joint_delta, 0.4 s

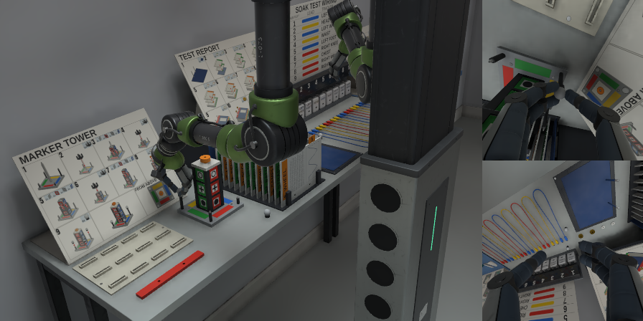R joints 43 -10 127 -30 -85 -113, 335 -512 263, 29 -11 -95, 34 94 0, 50, tips 0 -34 145, 12 33 147, -12 33 147. L joints -8 -7 92 -7 -44 -149, 492 142 69, 6 -22 -97, 97 25 0, 7, tips 0 11 144, 12 -14 146, -12 -11 146. Torso joints 845. Base. Camera -462 914 715, 61 -67 -43, -76 -65 -6

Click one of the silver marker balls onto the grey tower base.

R498502499499498501499i500500500m500499500 L498505479496513506493t500480489i500517493m500516493 B500500500
